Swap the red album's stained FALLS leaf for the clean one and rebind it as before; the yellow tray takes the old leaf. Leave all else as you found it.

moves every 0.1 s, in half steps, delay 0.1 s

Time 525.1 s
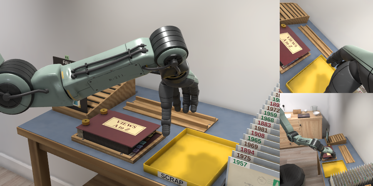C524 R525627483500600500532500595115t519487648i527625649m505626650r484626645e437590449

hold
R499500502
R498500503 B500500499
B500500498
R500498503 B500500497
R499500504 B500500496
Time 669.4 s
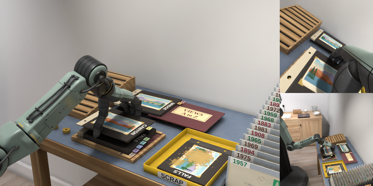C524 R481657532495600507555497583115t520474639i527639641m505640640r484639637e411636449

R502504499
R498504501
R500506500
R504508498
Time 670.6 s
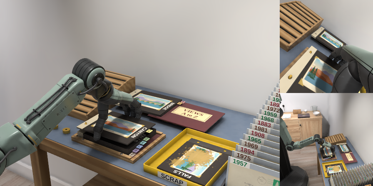C524 R481660532498600505555497583115t519474639i528639640m506641640r484640637e410636448

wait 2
R500498500
hold
Rt500505502m499499500r500496502
hold
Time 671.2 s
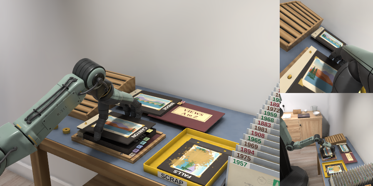C524 R481660532498600505555497583115t519474639i528639640m506641640r484639637e410636449

R500502500
R500508500
R500512500500502500500
R500512500
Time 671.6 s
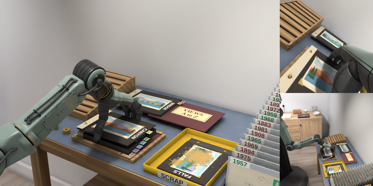C524 R481661532498600505555497583115t520474639i528639640m505640640r484639638e410636448

R500510500
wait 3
Rt500503501i500497501r500498501
Rt499500500i500500501r500500501
Rt500499499i500501499m500501499r500501500
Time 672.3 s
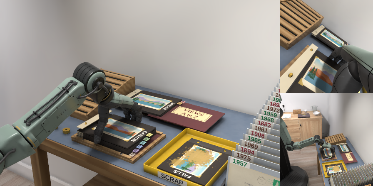C524 R481663532498600505556497583115t520474639i528639640m505640640r484639638e409636448

Rt498499499r500501499
Rt499499499i500501499m500502499r500501498
Rt500498499i500501499m500502499r500501498
Rt501493497i500505496m500505496r500505496
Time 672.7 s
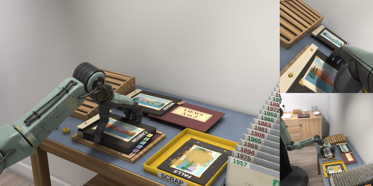C524 R481663532498600505556497583115t519472638i528641639m505642639r484641637e409636448

Rr500507494
hold
Rr500502498
R501492502t500499499i499501499
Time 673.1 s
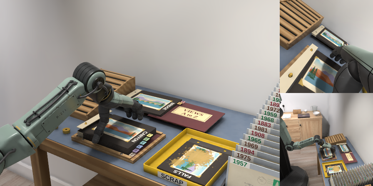C524 R481663532498600505556497583115t519466635i528646635m505646635r484647631e409636448

R502476504
R505468511
R510470522
R518480540
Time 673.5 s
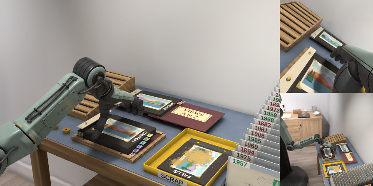C524 R482658533498600505556497583115t519464634i527647634m505647635r484647631e411636450

R526490559498500501500
R533498575497500499500
R537500584
R539500588499498498500
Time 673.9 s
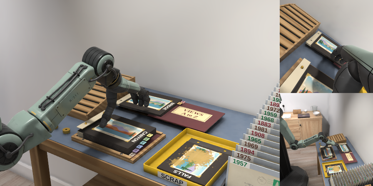C524 R487656546498600503556498583115t519465634i527647634m505647635r484647631e419632459

R541498589
R540498591499500498500
R540502591
R539506588501500497500
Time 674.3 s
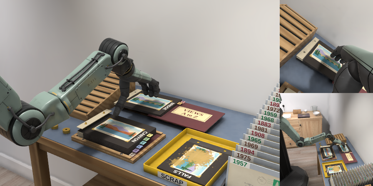C524 R496656565498600501555500583115t519465634i527647634m505647635r484647631e430623475

R536510582
R532512571
R523512553
R514510531
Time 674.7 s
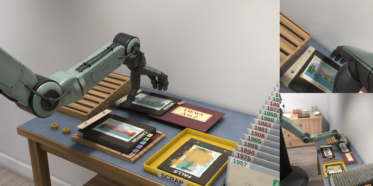C524 R504658583498600501555500583115t519465634i527647634m505647635r484647631e438611489

hold
R503500501
hold
hold
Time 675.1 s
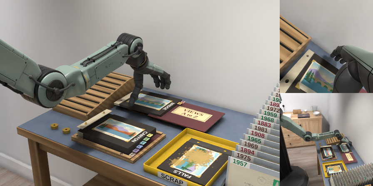C524 R506659587499600502555499583115t519465634i527647634m505647635r484647631e440608492

R499502498
R499502498t500501501i500499501m500499501r500499501
R500510500t500502501m500499500
R500520500t500501501m500499501
